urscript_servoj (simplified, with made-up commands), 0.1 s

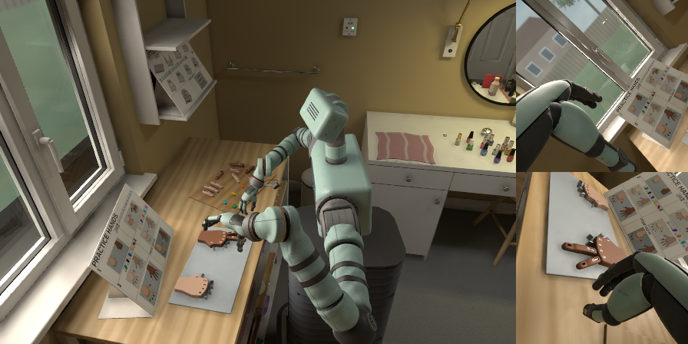R joints 16 66 -34 137 59 -66 43, 346 -190 854, 1 3 -100, 77 64 3, 21, tips 12 23 105, 18 56 106, 4 57 105. L joints -3 83 61 123 131 -90 37, 355 363 1250, 38 -18 -91, -82 38 -42, 81, tips 13 10 103, 18 -89 104, 3 -90 105. Torso joints 253. Base. Camera 220 1045 1930, 5 -82 -58, -100 -5 -3
right: servoj([0.2718, 1.1503, -0.6008, 2.3988, 1.0263, -1.1435, 0.7528])
right: rq_move(189)
right: set_thumb([0.012, 0.023, 0.105])
right: set_index([0.018, 0.056, 0.106])
right: set_middle([0.004, 0.057, 0.105])
left: servoj([-0.0557, 1.4483, 1.0727, 2.1439, 2.2870, -1.5649, 0.6400])
left: rq_move(0)
left: set_thumb([0.013, 0.010, 0.103])
left: set_index([0.018, -0.089, 0.104])
left: set_middle([0.003, -0.090, 0.105])
set_torso([0.253])
set_base([0.000, 0.000, 0.0000])

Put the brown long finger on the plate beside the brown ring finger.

right: servoj([0.1394, 1.1888, -0.5048, 2.4565, 0.9395, -1.1844, 0.9095])
right: set_middle([0.004, 0.056, 0.105])
left: servoj([-0.0553, 1.4508, 1.0736, 2.1422, 2.2877, -1.5656, 0.6408])
